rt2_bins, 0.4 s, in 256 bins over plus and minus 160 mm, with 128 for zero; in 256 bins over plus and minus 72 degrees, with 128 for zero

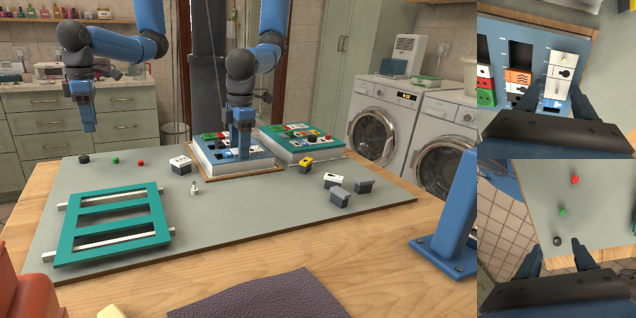R 325 -353 124, 1 0 -100, 98 20 1, 58. L 408 48 70, 0 0 -100, 98 22 0, 58. Base. Camera 1164 -69 386, -90 14 -41, 14 99 2

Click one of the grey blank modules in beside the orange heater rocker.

0 128 128 128 128 128 128 98 136 143 149 128 128 132 98 128 128 128
